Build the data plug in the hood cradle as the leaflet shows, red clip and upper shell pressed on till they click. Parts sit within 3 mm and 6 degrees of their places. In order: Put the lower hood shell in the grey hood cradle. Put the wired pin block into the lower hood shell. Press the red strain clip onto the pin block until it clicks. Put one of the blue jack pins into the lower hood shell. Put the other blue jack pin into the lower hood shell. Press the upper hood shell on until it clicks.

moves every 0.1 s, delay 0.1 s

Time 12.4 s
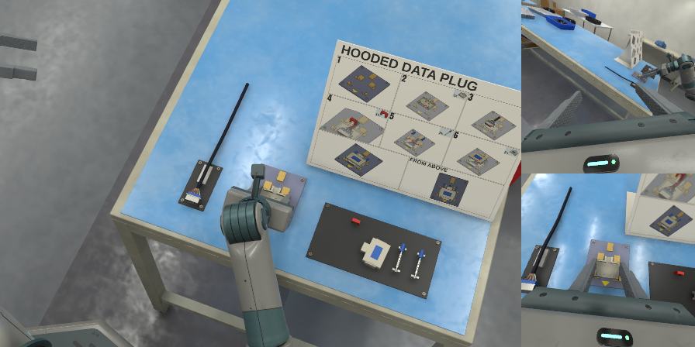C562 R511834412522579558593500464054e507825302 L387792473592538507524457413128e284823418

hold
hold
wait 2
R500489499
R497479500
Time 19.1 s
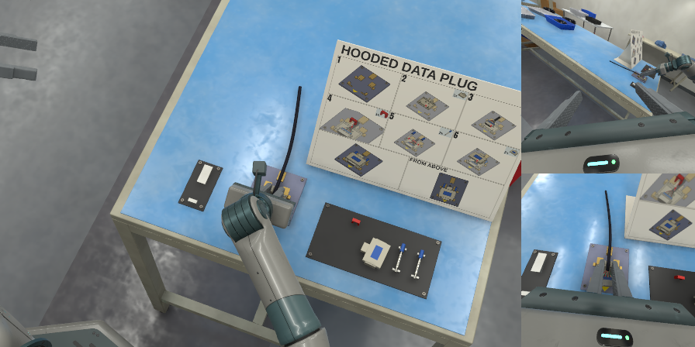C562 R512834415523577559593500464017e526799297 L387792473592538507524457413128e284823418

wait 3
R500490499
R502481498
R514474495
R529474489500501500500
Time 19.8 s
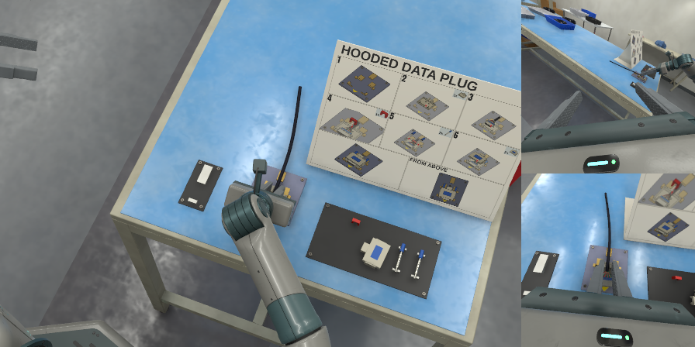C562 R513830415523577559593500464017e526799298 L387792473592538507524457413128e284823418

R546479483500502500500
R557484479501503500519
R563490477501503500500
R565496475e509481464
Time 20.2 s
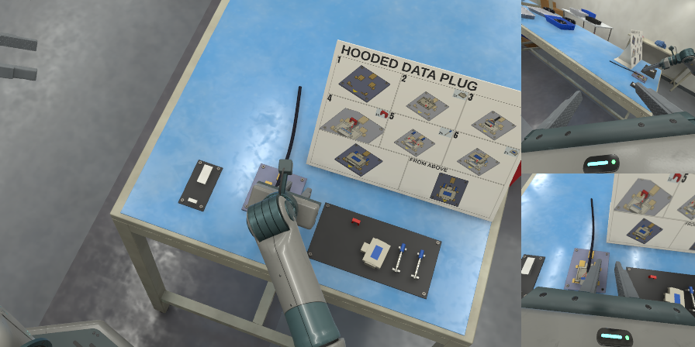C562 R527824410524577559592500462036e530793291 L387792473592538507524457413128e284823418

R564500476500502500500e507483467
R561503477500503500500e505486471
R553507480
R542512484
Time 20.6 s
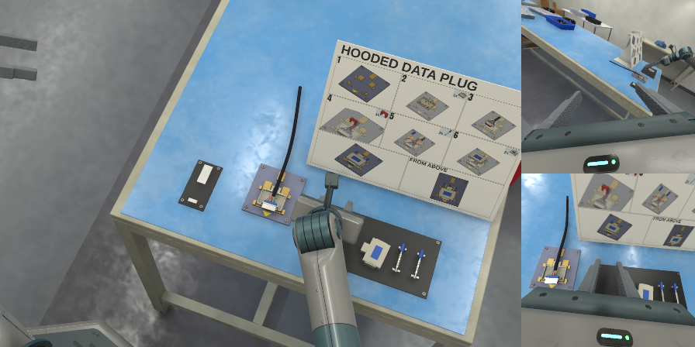C562 R547824402525577558592500460036e532787280 L387792473592538507524457413128e284823418

R527514489501502499500
R514515494
hold
R500506499
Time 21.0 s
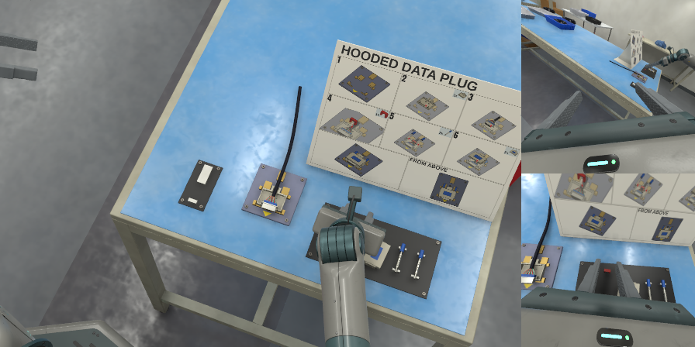C562 R556829399527577558591500458036e532787275 L387792472592538507524457413128e284823418

R499501499500500500500
R499500499
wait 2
R499504499
R499508500
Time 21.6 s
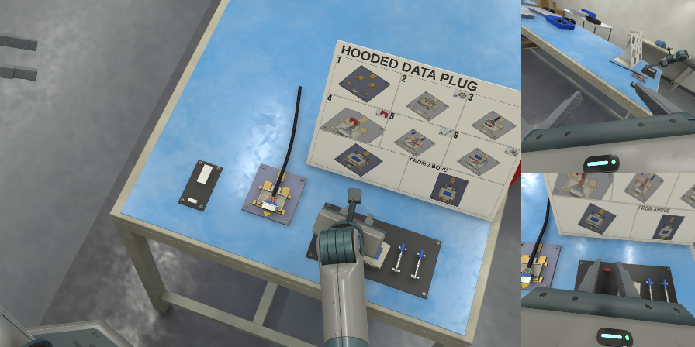C562 R556830399527577558591500458036e532787275 L387792473592538507524457413128e284823418

R499510500
R499509500
hold
R499503499
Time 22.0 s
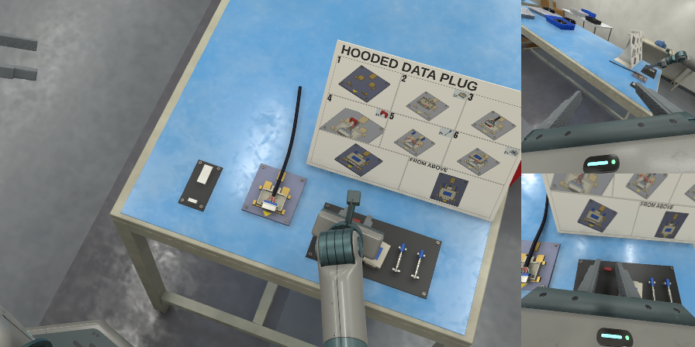C562 R556833399527577558591500458036e531789275 L387792473592538507524457413128e284823418

hold
hold
R500499499
R500499499500500500471
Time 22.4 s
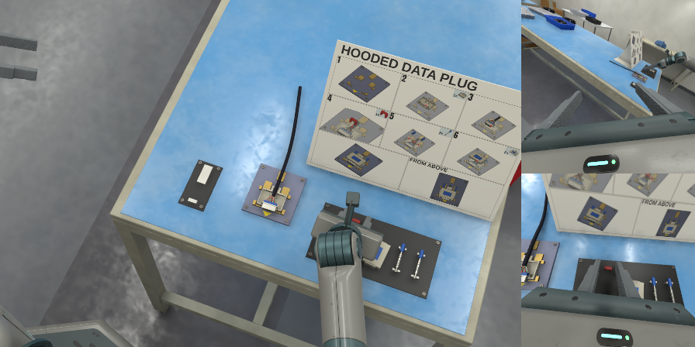C562 R556834399527577558591500458036e531789275 L387792473592538507524457413128e284823418

hold
hold
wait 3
R499489500
R495479501
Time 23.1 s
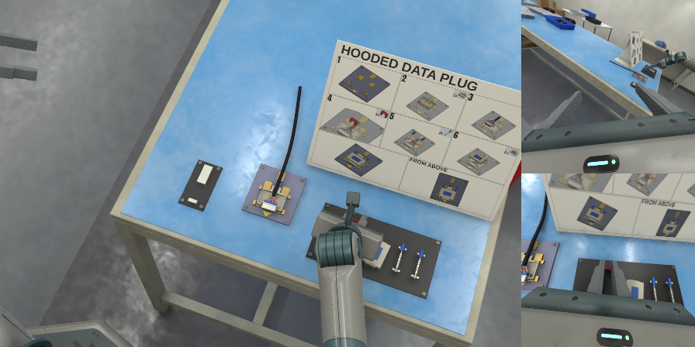C562 R556834399527577558591500458016e531789275 L387792473592538507524457413128e284823418

R482472506500499500500
R465473511500498500500
R448479517500497500500
R438485521e499506530
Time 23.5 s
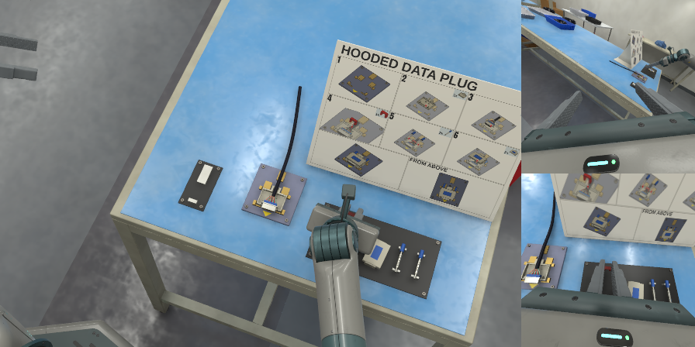C562 R551827400526577558591500459016e532787277 L387792472592538507524457413128e284823418

R432492523500497500500
R432496523500497500500
R436500521
R443504518500498500500
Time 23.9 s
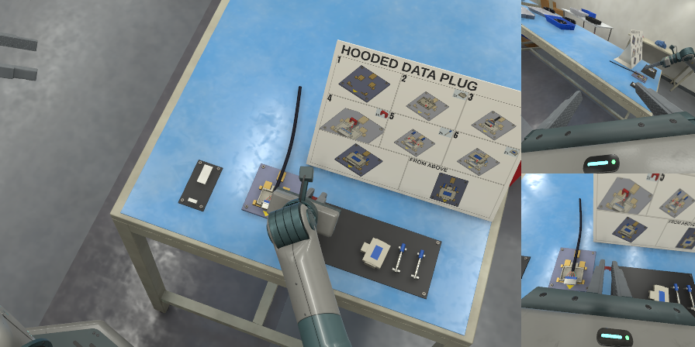C562 R531824408525577559592500461016e531790287 L387792473592538507524457413128e284823418

R454509515500498500500
R465513511500498501500
R479515506
R489514502
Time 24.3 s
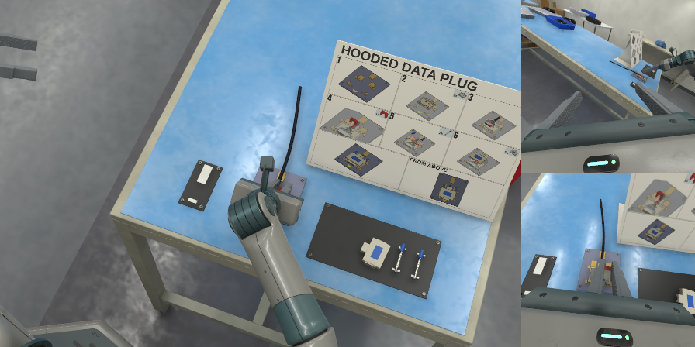C562 R515826414524577559593500463016e528796297 L387792473592538507524457413128e284823418

R496509500
R499505499
hold
R500500499
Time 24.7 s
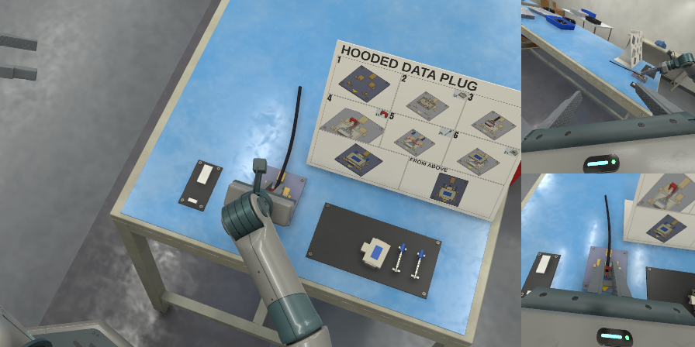C562 R512830415523577560593501464016e527798298 L387792473592538507524457413128e284823418

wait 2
R500500499500500499500
R500502499
R500504499
R500506499
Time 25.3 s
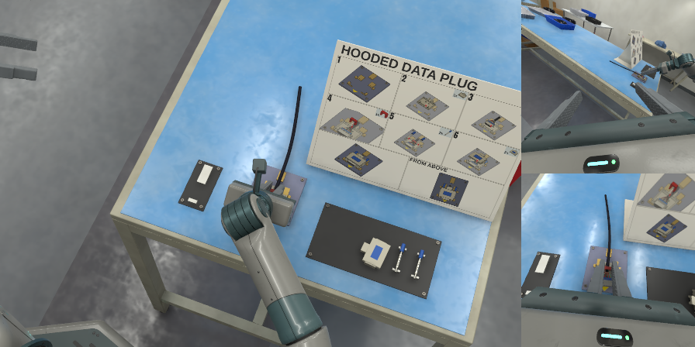C562 R512830415523577559593500464016e527799298 L387792473592538507524457413128e284823418

R500506499
R500505499
hold
hold
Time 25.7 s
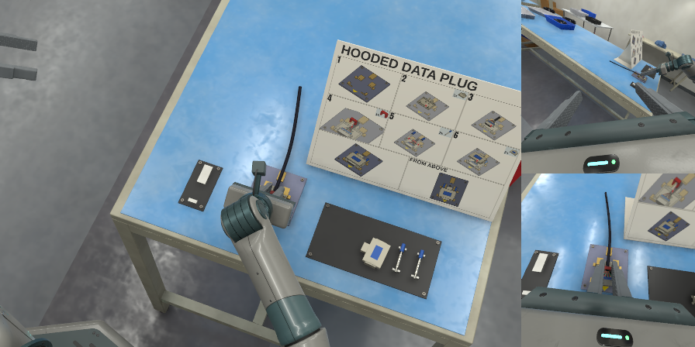C562 R512832415523577559593500464016e526800297 L387792473592538507524457413128e284823418

R500503499
R500506499
R500508499
R500510499
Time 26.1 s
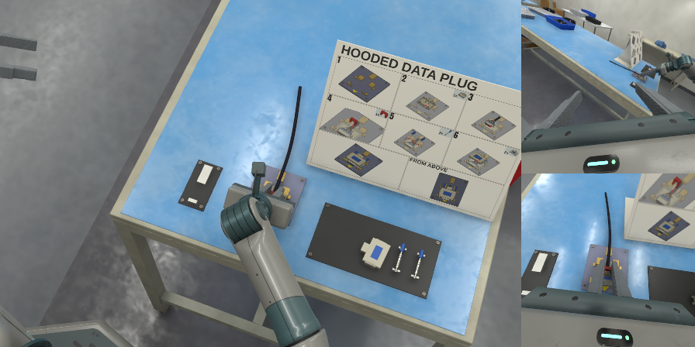C562 R512833415523576560593500464016e526800297 L387792472592538507524457413128e284823418

R500511499
hold
hold
R500507499
R500504499
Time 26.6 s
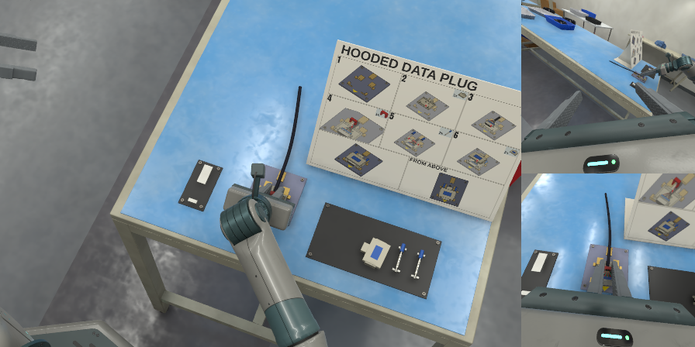C562 R512833415524576561593500464016e526800297 L387792472592537507524457413128e284823418

R500501499
R500498499
R500497499
hold
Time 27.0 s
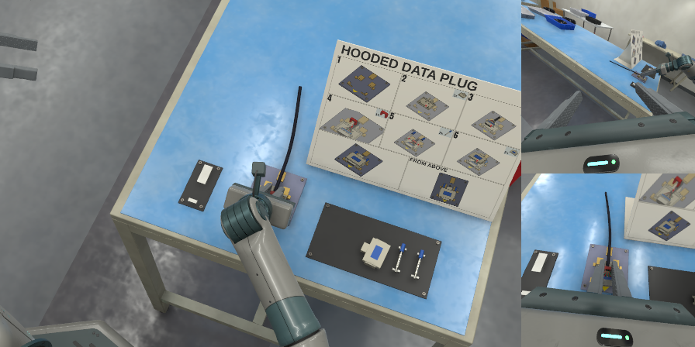C562 R512833415523577560593500464016e526800297 L387793473592538507524457413128e284823418

hold
hold
hold
hold
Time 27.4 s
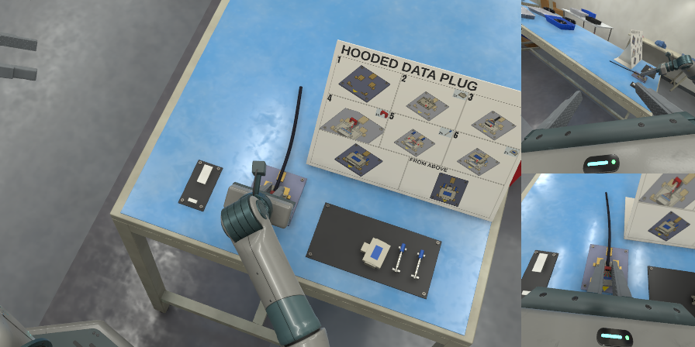C562 R512832415523577559593500464016e526800297 L387792473592538507524457413128e284823418

R500500499
R500501499
hold
R500501499500500500510
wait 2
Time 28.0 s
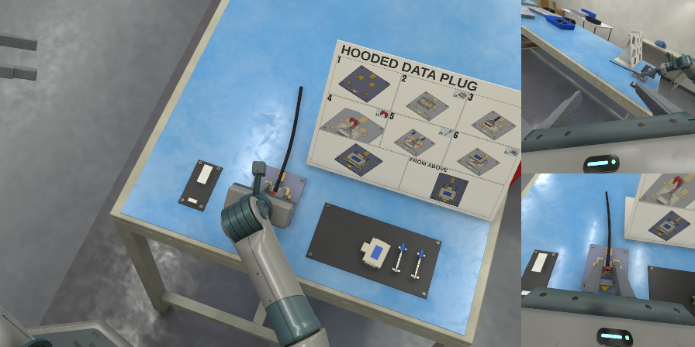C562 R512833415523577559593500464026e526800297 L387792473592538507524457413128e284823418

hold
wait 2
R500489498e504492501
R503480497
R517475492
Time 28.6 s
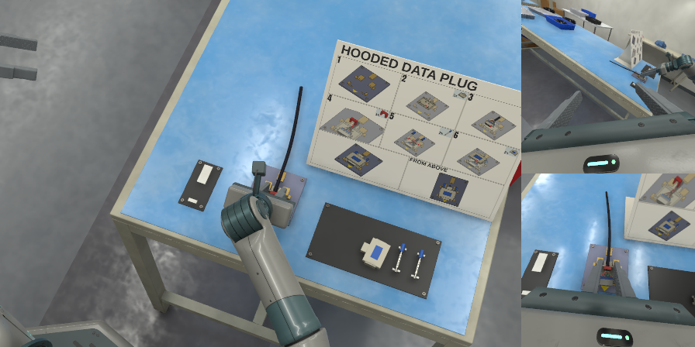C562 R512832415523577559593500464026e526800297 L387792473592538507524457413128e284823418

R533477485
R549483478
R559487474501500500503
R565492472
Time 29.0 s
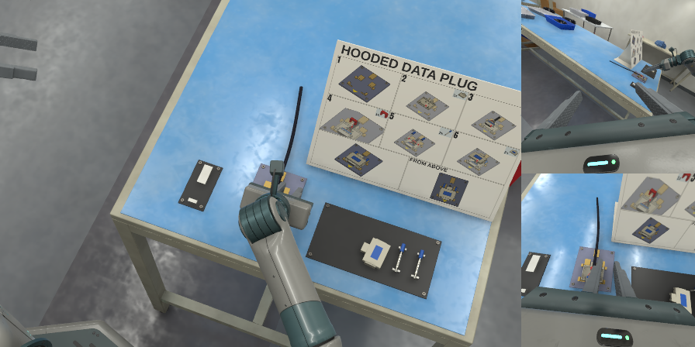C562 R523825410523577559593500464026e529794292 L387792473592538507524457413128e284823418

R566495471
R567496470
R567497470e505479465
R567499470
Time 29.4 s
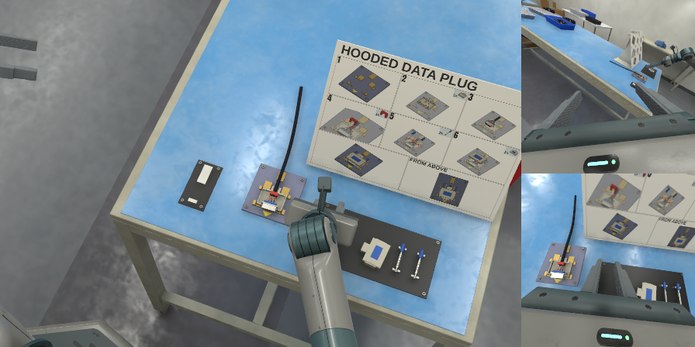C562 R544824401523577560593500464029e532787278 L387792473592538507524457413128e284823418

R567500471
R566502471
R563503473
R555506476
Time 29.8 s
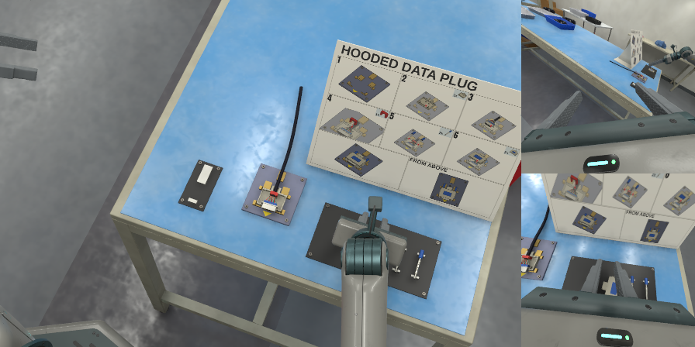C562 R565824391523577560593500464029e533782269 L387792472592538507524457413128e284823418

R545508479
R529512486
R516513492
R506511497
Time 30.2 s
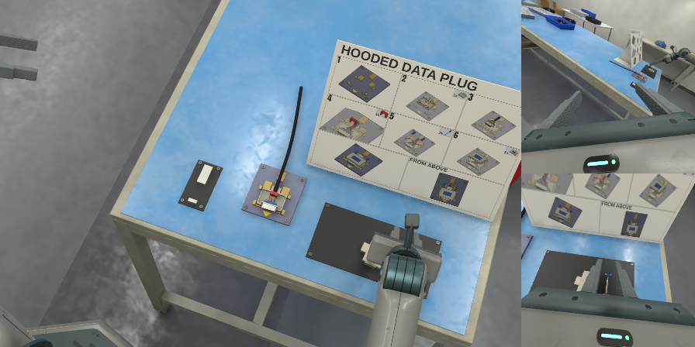C562 R579827385523577560593500464029e533780266 L387792472592538507524457413128e284823418

hold
hold
hold
hold
hold
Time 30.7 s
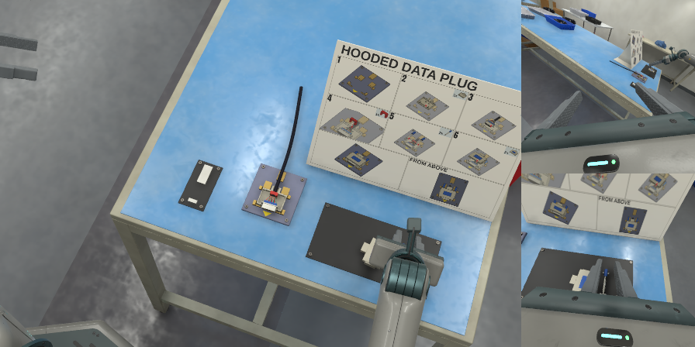C562 R580830385523577560593500464029e532781265 L387792472592538507524457413128e284823418

hold
R498499500
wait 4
R498503500
R497507500
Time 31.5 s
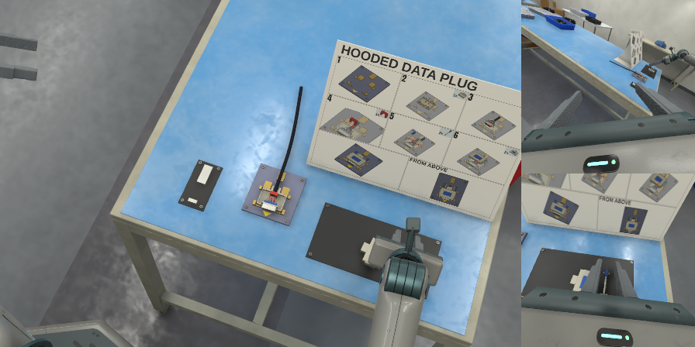C562 R580830385523577560593500464029e532781266 L387792472592538507524457413128e284823418

R497509499
R498508499
R499505499
R500503499
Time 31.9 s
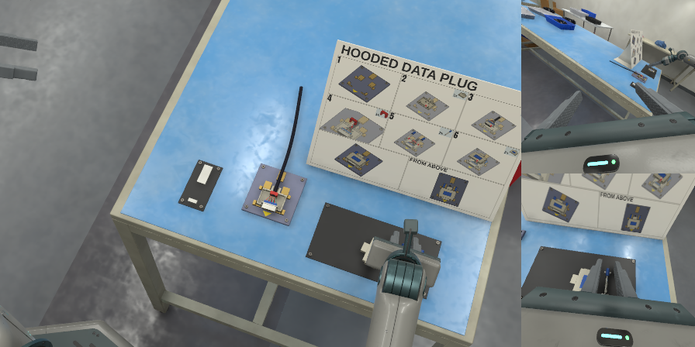C562 R579832385523577560593500464029e532782265 L387792472592538507524457413128e284823418

hold
hold
R499499500
R499499500500500500471
hold
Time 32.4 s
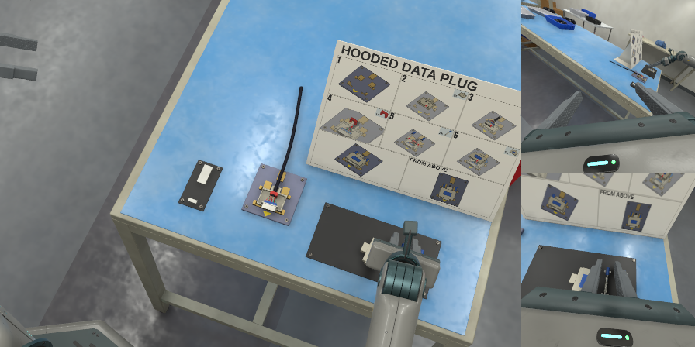C562 R579833385523577560593500464029e532783265 L387792472592538507524457413128e284823418

hold
hold
hold
hold
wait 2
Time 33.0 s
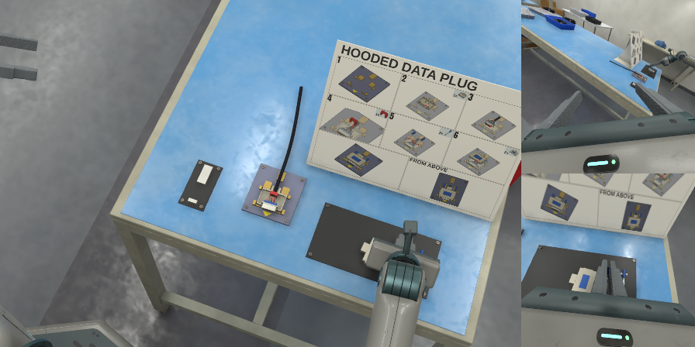C562 R579833385523577560593500464006e532783266 L387792472592538507524457413128e284823418

R498489500
R494480502
R482474509
R468476517
R453481525
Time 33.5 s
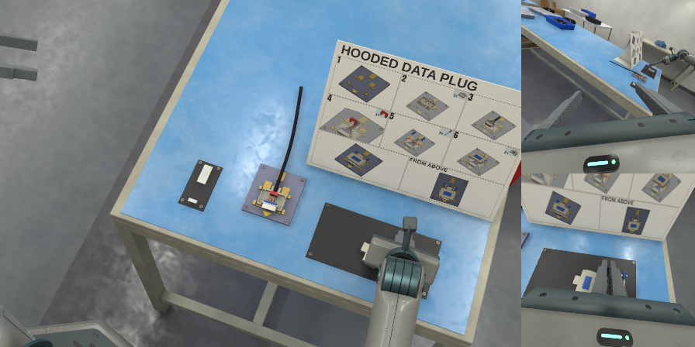C562 R578829386523577560593500464006e532781266 L387792472592538507524457413128e284823418

R443487530
R438491532e501508526
R436494534
R436496534
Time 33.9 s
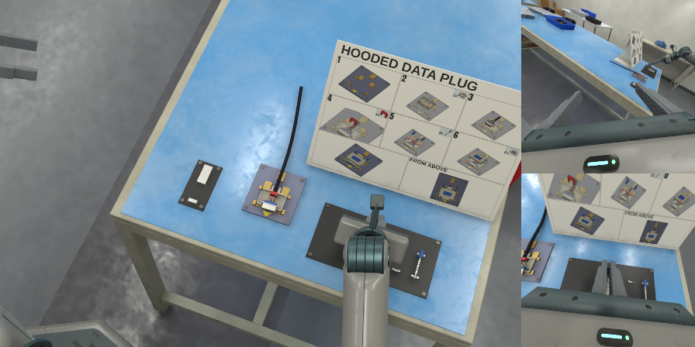C562 R561824395523577560593500464006e533783271 L387792473592538507524457413128e284823418

R436498535
R437500534
R438502533
R442505530
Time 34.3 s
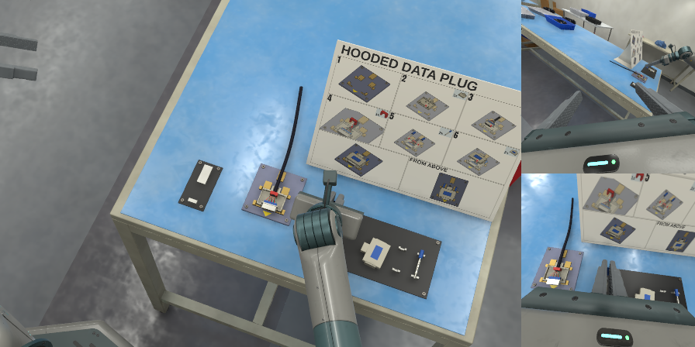C562 R541824407523577560593500464006e532788283 L387792473592538507524457413128e284823418

R448507527
R459510521
R470514515e491512522
R482515508
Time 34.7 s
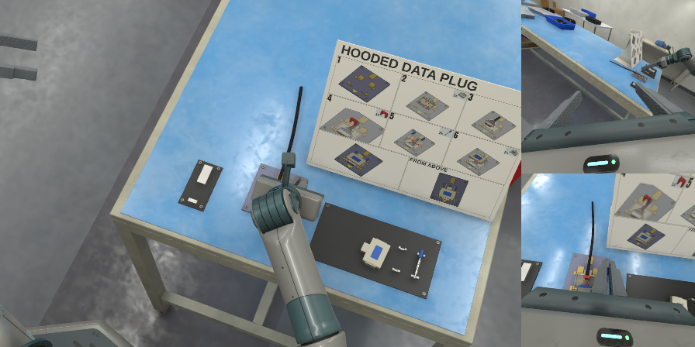C562 R524826416523577560593500464006e529794296 L387792473592538507524457413128e284823418

R491514504
R497510500
hold
hold
